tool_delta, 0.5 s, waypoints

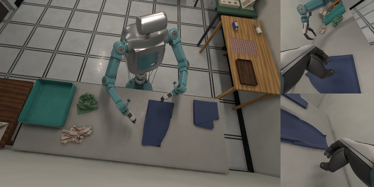R -8 1195 249, -2 100 0, 72 1 -70, 28, tips 15 26 124, 21 69 125, 4 69 125. L 309 1196 444, -3 100 1, 90 2 44, 28, tips 15 -26 124, 21 -68 125, 4 -69 125. Base. Camera 2195, 6 92 38, 100 -6 0

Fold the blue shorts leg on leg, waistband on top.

R584487526499501487501t500500500m500500500 L475539525499497434501t500500500i500500500m500500500
